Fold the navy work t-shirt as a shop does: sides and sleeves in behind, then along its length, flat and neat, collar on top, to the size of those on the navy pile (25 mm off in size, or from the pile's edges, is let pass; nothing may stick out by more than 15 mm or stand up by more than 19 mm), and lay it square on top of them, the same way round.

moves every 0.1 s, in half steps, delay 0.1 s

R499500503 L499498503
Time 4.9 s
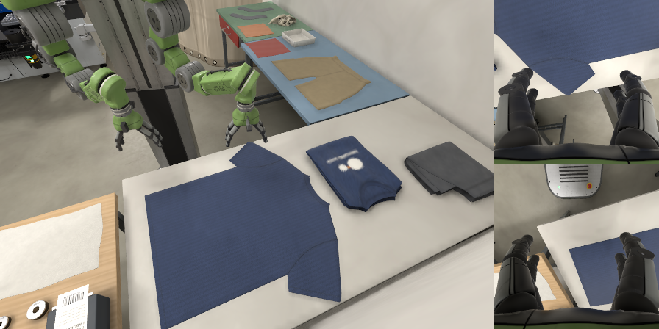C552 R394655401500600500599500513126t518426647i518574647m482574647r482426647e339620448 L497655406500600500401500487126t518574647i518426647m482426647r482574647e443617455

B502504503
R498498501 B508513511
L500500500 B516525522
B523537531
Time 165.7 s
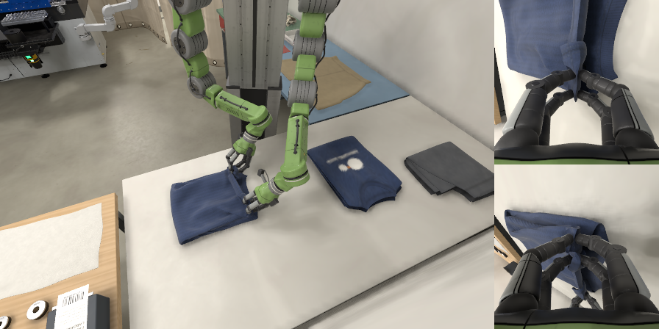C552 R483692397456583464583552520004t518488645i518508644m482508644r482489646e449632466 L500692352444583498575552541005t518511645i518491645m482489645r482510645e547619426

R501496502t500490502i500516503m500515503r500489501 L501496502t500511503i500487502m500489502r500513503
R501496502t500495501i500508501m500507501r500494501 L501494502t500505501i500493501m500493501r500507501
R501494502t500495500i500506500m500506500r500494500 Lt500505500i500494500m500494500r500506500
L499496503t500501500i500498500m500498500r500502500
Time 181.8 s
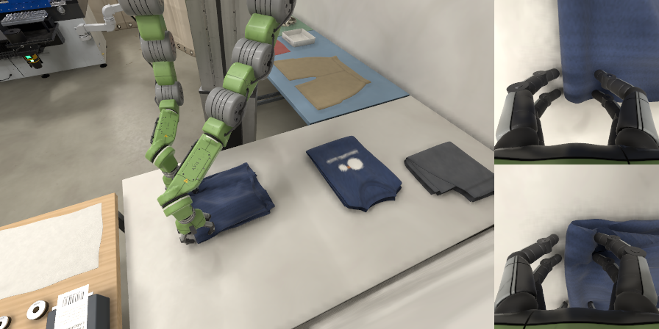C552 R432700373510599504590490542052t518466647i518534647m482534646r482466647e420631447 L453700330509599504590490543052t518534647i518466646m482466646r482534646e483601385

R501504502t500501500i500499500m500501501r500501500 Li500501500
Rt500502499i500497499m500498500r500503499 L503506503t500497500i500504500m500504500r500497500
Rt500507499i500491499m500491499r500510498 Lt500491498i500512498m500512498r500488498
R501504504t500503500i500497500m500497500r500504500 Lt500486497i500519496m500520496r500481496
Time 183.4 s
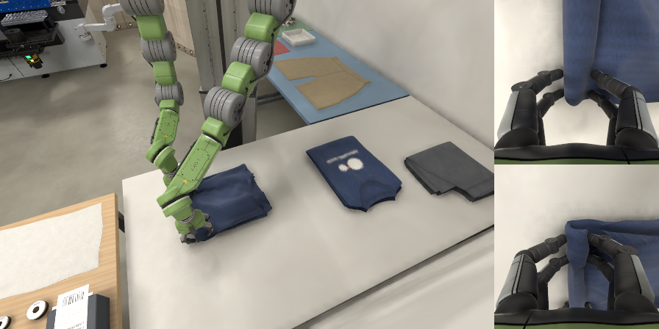C552 R432700373510599504590489542026t518479646i518521645m482523645r482482645e420631447 L452700329509600504590490543040t518529646i518473646m482472646r482527646e482600384

Rt500497501i500503501m500501501r500496501 L504508505t500491498i500512497m500513497r500488498
Rt500496501i500505501m500503501r500493501 Lt500484495i500521493m500521493r500479494
Lt500484495i500521493m500521493r500478493
Ri500505501m500503501r500495500 Lt500491498i500511497m500511497r500487497
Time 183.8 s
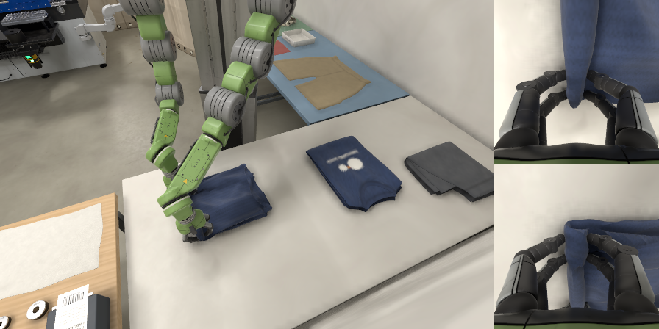C552 R432700373510599504590490542032t518475647i518523646m482524645r482476646e420631447 L453700330509599505590490543012t518516643i518488642m482487642r482515642e482600384

R501508504t500501500i500503501m500503502r500499500 Lt500497500i500501501m500503500r500495500
R501506504t500503499i500499500m500499500r500504499 Lt500499501i500498502m500501501r500498501
Rt500507498i500493499m500494499r500510498 Lt500503502i500494503m500496502r500502502
Rt500509497i500489497m500489497r500514496 Lt500507503i500490504m500491503r500508503
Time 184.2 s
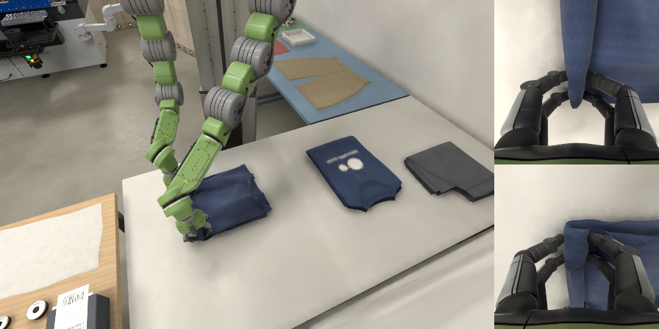C552 R432700373510599504590489542029t518477646i518522645m482523645r482478646e420631447 L453700329509600504590490543014t518517644i518486644m482486644r482515644e482600384

Ri500491498m500491498r500510497 Lt500507502i500490503m500490503r500509503
R499508503t500503500i500495499m500494500r500504499 L504506505t500507502i500491502m500491502r500510503
Rt500500501i500499501m500497501r500500501 Lt500507502i500496501m500495501r500509503
Rt500498501i500501501m500499501r500498501 Lt500506502i500498500m500499500r500509503
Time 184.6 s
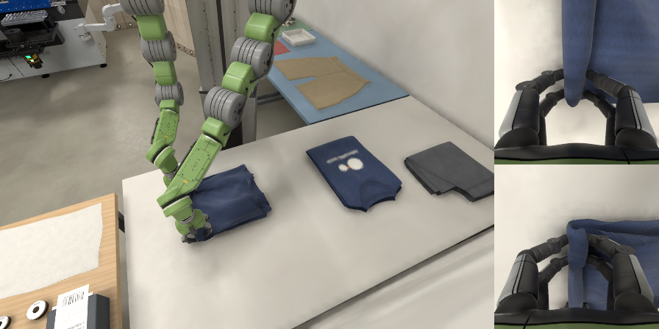C552 R432700373510599504590489542018t518483645i518517645m482520645r482484644e420631447 L452700329509600504590490543030t518522646i518476647m482475647r482521645e482600384

Rt500499501r500499501 Lt500504501i500501500m500501500r500507503
R501506504t500499501i500501501m500499501r500499501 Lt500498500i500504499m500504499r500500501
Rt500498501i500502501m500500501r500498501 Lt500493498i500510497m500510497r500492498
Rt500497500i500504501m500501501r500497501 Lt500489497i500516495m500516495r500485496
Rt500499500i500503501m500502501r500499500 Lt500489497r500486496
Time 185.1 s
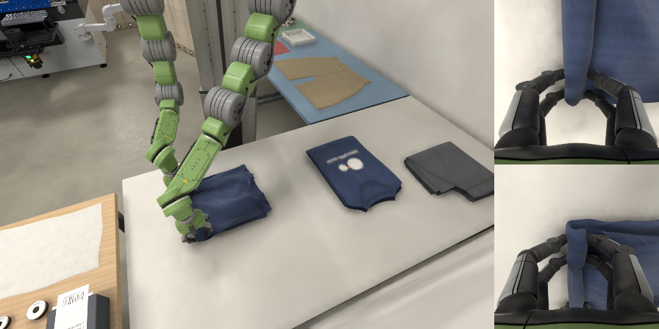C552 R432700373510599504590490542021t518480646i518518645m482520645r482481646e420631447 L453700330509599505590490543023t518520646i518482645m482481645r482519645e483600384

Rt500501500i500501501m500501501r500501500 Lt500488496i500515494m500516494r500484494
Rt500506499i500494499m500495499r500508498 L501504502t500491498i500510497m500511497r500488497
Rt500511497i500488496m500488497r500514495 Lt500495499i500505499m500506499r500493499
R499508503t500512496i500485495m500485496r500517494 Lt500498500i500501501m500502500r500497500
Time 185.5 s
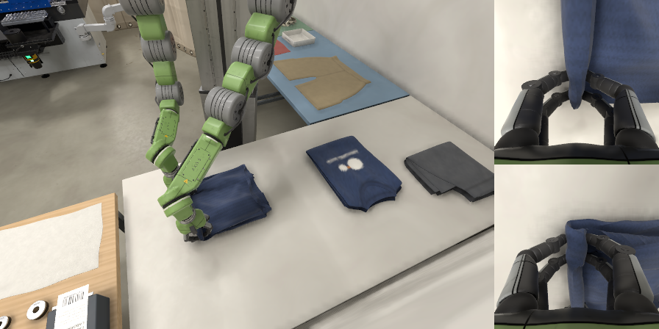C552 R433700373510599504590490542019t518482646i518517645m482520645r482483646e420631447 L453700330509599505590490543008t518514644i518490643m482488644r482513643e483600384

Rt500513495i500482493m500481493r500519493 L499506503
Rt500508497i500487495m500484495r500512496 Lt500498500i500500501m500501500r500498500
R499506503t500509497i500485495m500483494r500512496 Lt500494498i500506498m500507497r500493498
Rt500508497i500486495m500484495 Lt500490496i500513494m500514494r500486495
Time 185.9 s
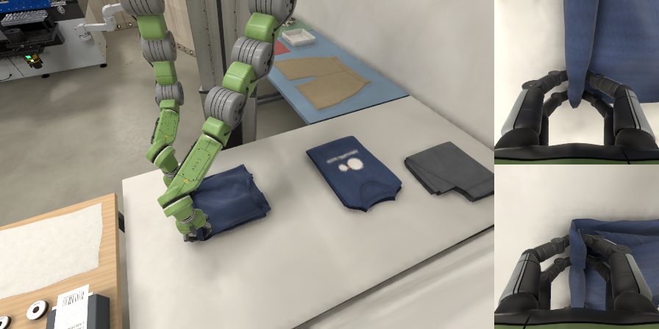C552 R433700373510599504590490542006t518489644i518511644m482514644r482492643e420631447 L453700330509600505590490543011t518515645i518488645m482486645r482514644e482600384

Rt500515493i500477489m500475489r500521490 Lt500482492i500523488m500524488r500476489
R500508504 Lt500480491i500526486m500527486r500472486
Rt500521489i500469482m500468482r500528483 L501508504t500477488i500530483m500531482r500468482
Rt500523487i500468480m500466480r500530481 Lt500476487i500531481m500532480r500467480
R499506503i500468480m500466480r500531481 L501506502
Rt500523487m500466480 Lt500476487m500532480
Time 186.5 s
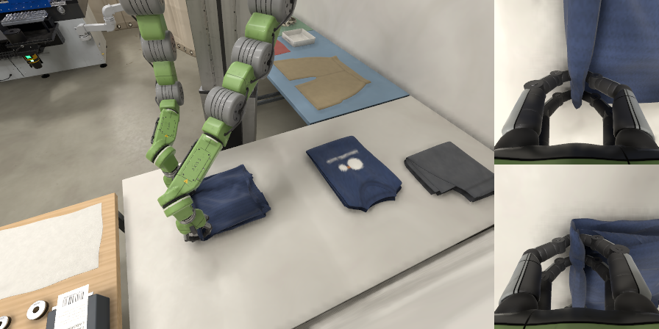C552 R433700373510599504590490542004t518490644i518509644m482513644r482493643e420631447 L453700330509599505590490543005t518512645i518491643m482490644r482511643e483600384

R499508503i500467480
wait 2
R502500506501500502500i500467479 L503498503499500503500
R505490507500500504500 L506490504500502504500
R507482508498500505500 L508482505498502505500t500476487
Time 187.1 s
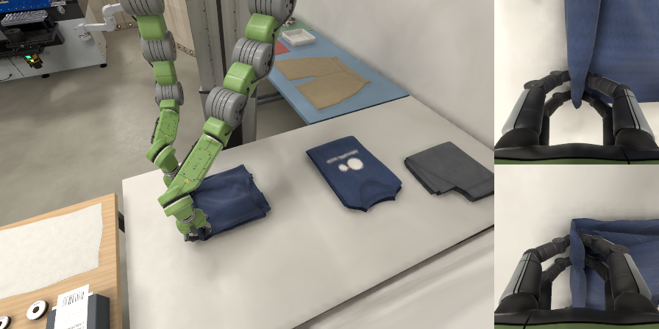C552 R433699374509600504590491542003t518490644i518509644m482513644r482492643e420631448 L453699330508600505590491542005t518512645i518491643m482489644r482510643e484602386

R509476507496500506500m500466480 L511474506498500505500
R512472508 L513468510498500505500
R512468508498500505500r500531480 L512466508498500507500
R512466508496500506500 L514464508498500507500
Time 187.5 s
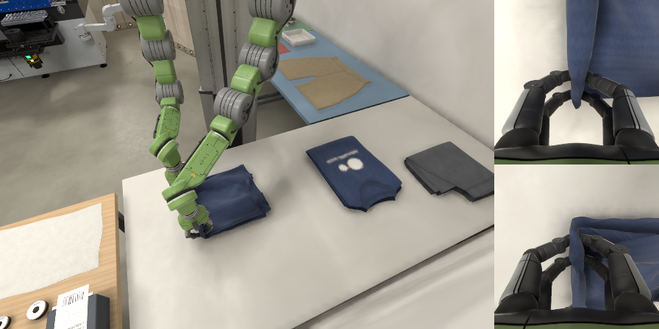C552 R435693375505600501590495542003t518490644i518509644m482512644r482492643e420631450 L455693331504600503591495542005t518512645i518491643m482489644r482510643e489606392

R514464508496500506500 L515464505498500507500
R515462505496500506500 L516462507498500507500
R516460507496500506500 L516460507498500507500
R516458507494500507500 L516458507499500509500m500533480
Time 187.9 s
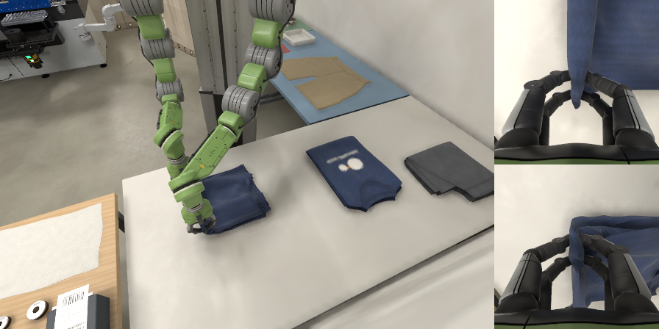C552 R437685376501600498591500542003t518490644i518509644m482512644r482492643e420630452 L458685332499600501591501542005t518512645i518491643m482489644r482510643e495607398

R516458509494500507500 L516458509499500509500
R516458509496500506500t500524486 L518458508499500509500
R516458509497500508500 L518456508499498509500i500532480
R517456506495500508500 L518456508499498509500t500476487m500533479
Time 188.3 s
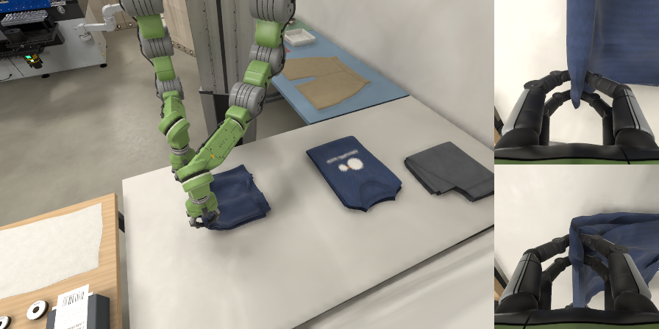C552 R441676377496600494590506542003t518490645i518509644m482512644r482492643e420629453 L461676333492600500590507543005t518512645i518491643m482489644r482510643e499607403

R519456505494500507500 L518458508498500507500
R518458508496500506500 L517458506498500507500
R516458507496500506500 L517458506499498509500
R517460506494500507500 L520458507499498509500
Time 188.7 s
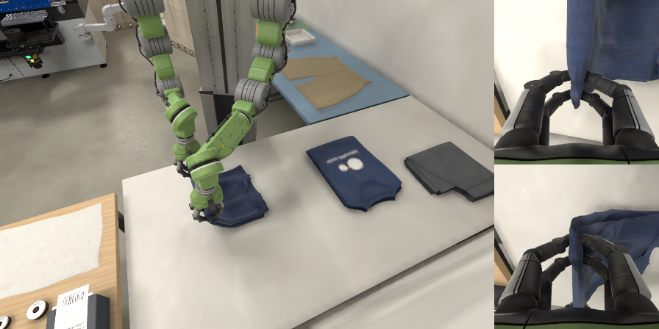C552 R444667378491599490590512542003t518490645i518509644m482512644r482492643e420627452 L465667334486599499589513543005t518512644i518491644m482489644r482510643e503606407

R517462506495500508500 L517460506499500509500
R516462507497500508500 L517462506500500506500
R515464505496500506500 L517464506500500506500
R515468505495500504500r500532479 L515466505498498507500
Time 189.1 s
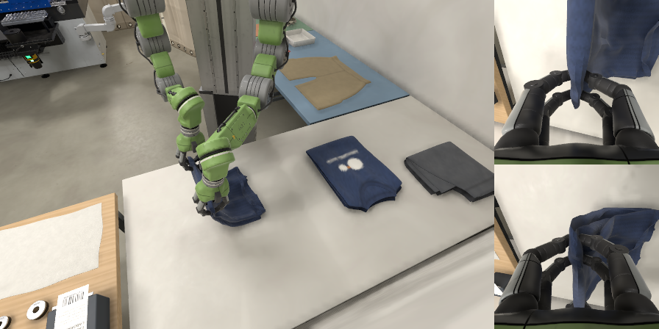C552 R447659379486598486589518541003t518489645i518509643m482512644r482492644e421625450 L469659335481598498588518544005t518512644i518491644m482489644r482510643e506604409

R513468506496498506500m500466480 L513468506498498507500t500476487
R513470506496500506500 L513470506500500506500
R512474504497500503500 L513474506500500506500
R510476503497500503500 L512476504r500468481
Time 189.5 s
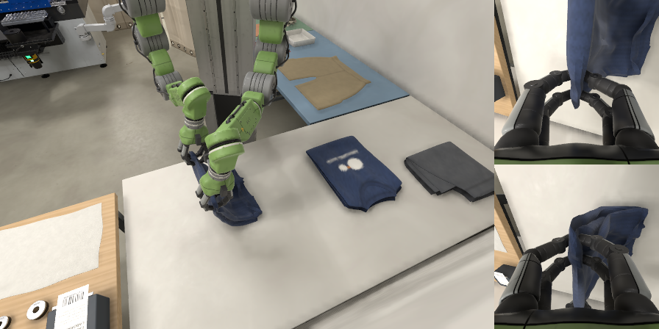C552 R450653379483597483589522541003t518489645i518509643m482512644r482491644e422622449 L471653336476597497587523544005t518512644i518490644m482489644r482509643e508603411

R508480503 L510480503499498503500
R506488504499500503500 L505488502
Re498486505 L501494504501500502500m500534479
hold
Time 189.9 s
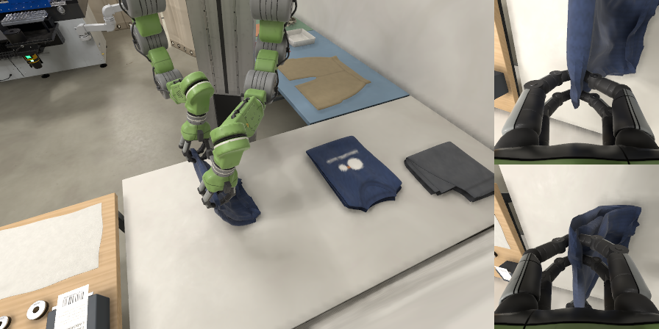C552 R451650379481597483588524541003t518489645i518508643m482512644r482491644e423620449 L473651336474597497586524545005t518512644i518490644m482489644r482509643e509602412

hold
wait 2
R498498501
hold
R499500503
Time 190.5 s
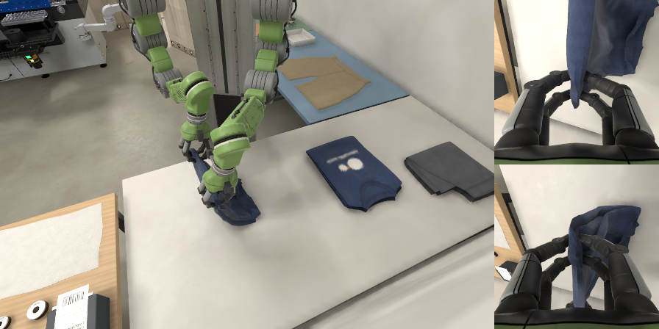C552 R451650379482597483588524541003t518489645i518508643m482512644r482491644e423620449 L472651336474597497586524545005t518512644i518490644m482489645r482509643e509602412

hold
L501498502498500501500
hold
hold
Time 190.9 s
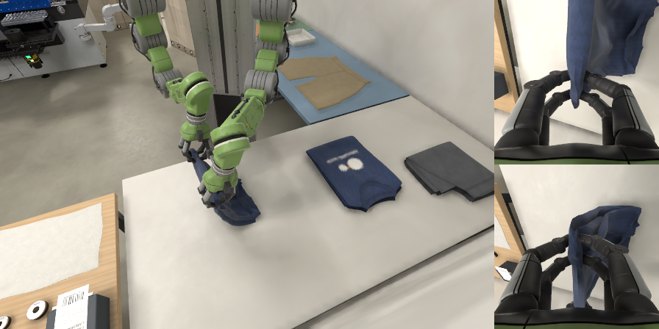C552 R451651379482597483588524541003t518489645i518508643m482512644r482491644e423620449 L473650336474597496586525545005t518512644i518490644m482489645r482509643e509602412

L499500503
hold
hold
Ri500468480
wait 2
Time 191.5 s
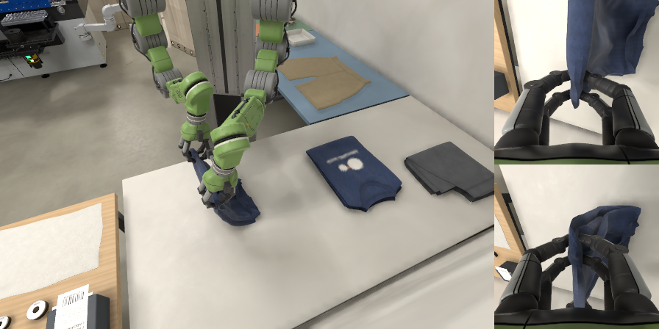C552 R451651379482597483588524541003t518489645i518508643m482512644r482491644e423620449 L472651336474597496586525545005t518512644i518490644m482489645r482509643e509602412

hold
R501490502496498501500e499488503 L503490501499500503500e500502500
R503480501497498503500 L504480500497498503500
R505474502497498503500r500533479 L507474502497498503500
R505472502496498506500 L505474502498498505500
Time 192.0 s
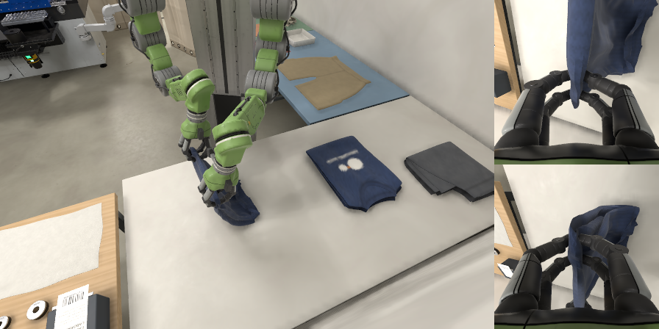C552 R451648379480596481587526541003t518489645i518508643m482512644r482491644e423618449 L473648336473596495585526545005t518511644i518490644m482489645r482509643e509602412

R504470500496498506500 L506468500498498507500
R504470499496500506500 L508466499498498507500
R505466496496500506500 L508466499496496506500
R505466496497498508500 L508466499496496506500
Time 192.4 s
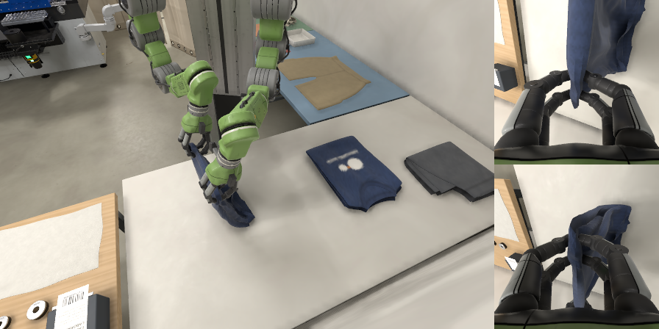C552 R452642378477595478586530541003t518489645i518508643m482511644r482491644e424614448 L474642336469595493583531546005t518511644i518490644m482488645r482509643e511600413

R505464496497496508500 L510464498497496508500i500533479
R504462494497496508500 L509460496497496508500m500535478
R503460492495496508500r500534478 L509460496497496508500
R503460490495496508500 L510460494495494508500e505502496
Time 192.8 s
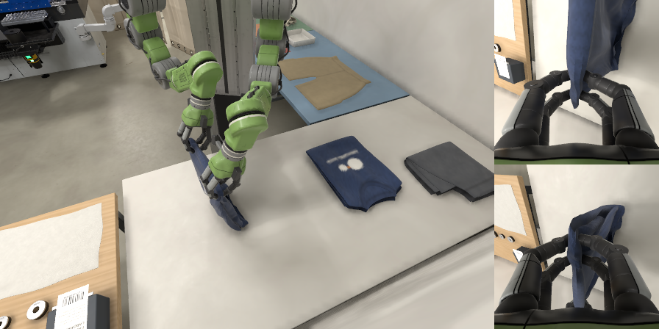C552 R453633376472593475583537543003t518489645i518508643m482511644r482491644e426607446 L476633334464593489580537548005t518511644i518490644m482488645r482509643e512597414

R502462489494496507500e506486493 L510462494495494508500e505504496
R500462489494494507500e505496496 L510462494497492508500e504502494
R501462487495494508500 L512462493497492508500t501476487
R501462487495494510500 L512462493495492508500
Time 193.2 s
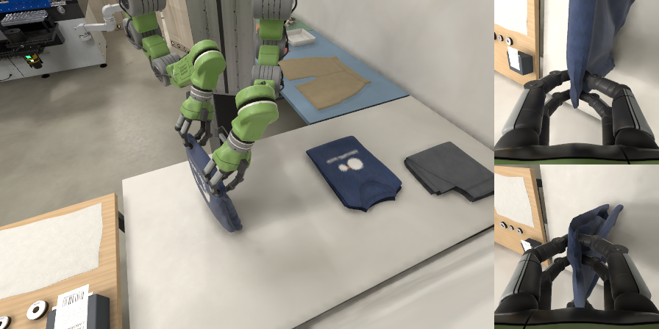C552 R453625373468590470579543544003t519489645i518508643m482511644r482491645e428602444 L479625332459590484575543551005t518511644i518490644m482488645r482509643e513598413

R501462485495492508500 L512464493495492508500
R498464484494490507500t500526485 L510466492495490508500e505502496
R496466480494490507500 L512466491494488507500e504508494
R493468477495488508500 L513466490494486507500e505508496
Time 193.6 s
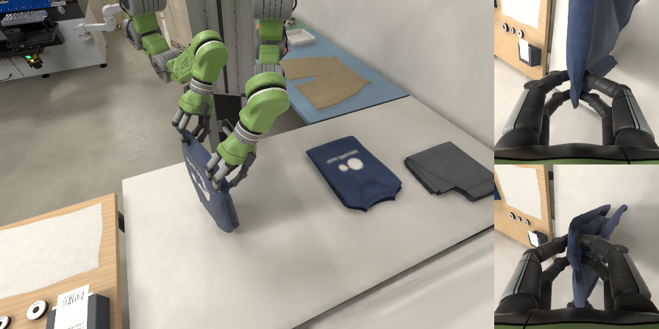C552 R453618369465587465574548547003t519489645i518508643m482511644r482490645e430599442 L481618330456587477568549554005t518511644i518490644m482488645r482509643e515598413

R492468475495484508500 L513468490494484507500e504502500
R492470473494482507500 L513470490494482507500
R491472471494482507500 L512472491494480507500
R488472470494482507500 L512472491494480507500
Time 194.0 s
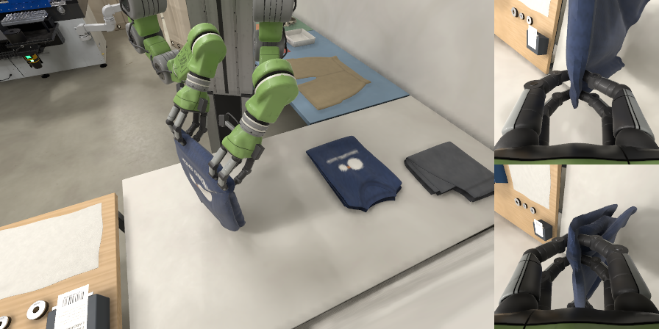C552 R452612362465584458565554554003t519489645i518508643m482511644r482490645e431599440 L484612327455584468559554560005t518511644i518490644m482488645r482509643e515598414

R488474470494482507500 L510474492495480504500
R488476468494482507500 L510476492495480504500
R488480470495482504500 L509480495495480504500
R489480472495482504500 L509480495495482504500
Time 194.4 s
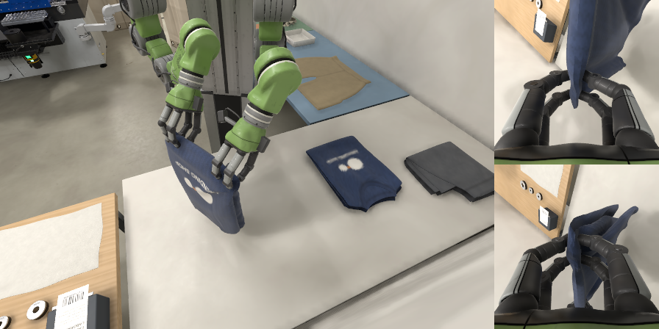C552 R449607355468581451555558560003t519489645i518508643m482511644r482490645e432600437 L487607324458581459548558566005t518511644i518490644m482488645r482508643e516598415

R489482472495482504500e495498493 L507482495494484502500
R492484473495484504500e497498493 L507484495494484502500
R491486478495486504500 L505486496494484502500
R493488481495488504500 L503488497496486501500
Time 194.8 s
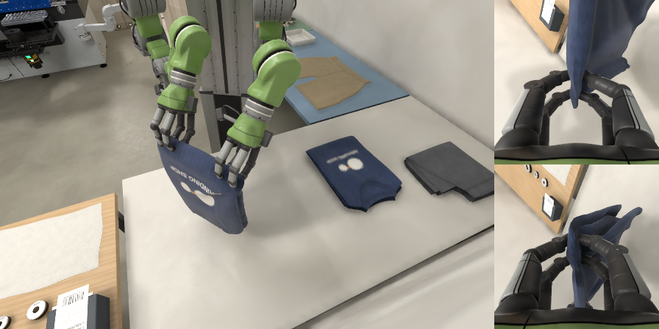C552 R448604349472579446546561564003t519489645i518508643m482511644r482490645e432601435 L488604323462579452539561569005t518511644i518490644m482488645r482508643e515599416

R496490489496492501500 L502490499
L501496502
hold
hold
